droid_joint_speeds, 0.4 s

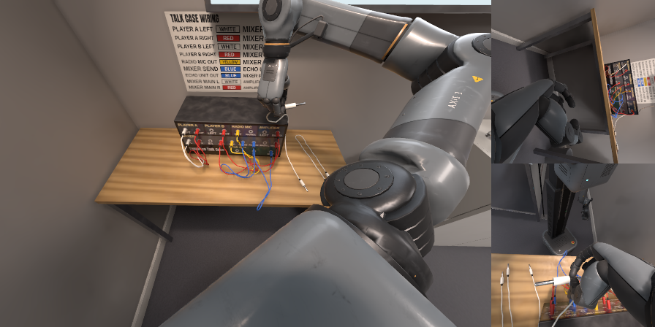R joints 53 102 -44 100 -63 105 89, 399 -378 1159, 1 -44 -90, -38 83 -41, 0, tips 15 37 108, 24 51 109, 6 45 63, -14 43 56. L joints -49 35 -40 77 -9 63 118, 84 144 738, 21 -96 19, -87 -9 49, 12, tips 17 -26 108, 26 -66 109, 6 -44 75, -13 -40 67. Torso joints 697. Base. Head -35 52. Camera 111 -44 1444, 50 -36 -79, -58 -82 0

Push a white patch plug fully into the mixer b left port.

[0.27, -0.58, -0.06, 0.22, -0.48, -0.05, -0.21, 1.00, 0.003, 0.007, -0.002, 0.002, -0.003, -0.003, 0.000, -0.003, 0.008, 0.000, -0.001, 0.007, 0.00, 0.00, 0.00, 0.00, 0.00, 0.00, 0.00, 0.87, 0.000, 0.000, 0.000, 0.000, 0.000, 0.000, 0.000, 0.000, 0.000, 0.000, 0.000, 0.000, 0.001, 0.000, 0.000, 0.000, 0.00, 0.00]
